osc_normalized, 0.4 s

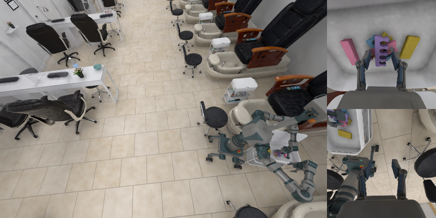R 436 -238 785, 0 0 -100, 18 -98 0, 54. L 529 1 540, 0 0 -100, -100 7 0, 55. Base. Camera -704 -718 2299, -20 50 -84, 96 26 -7

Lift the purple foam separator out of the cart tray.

[0.000, 0.000, 0.000, 0.000, 0.000, 0.000, -0.13, 0.001, 0.002, -0.041, 0.000, 0.000, 0.000, -0.15, 0.000, 0.000, 0.000]
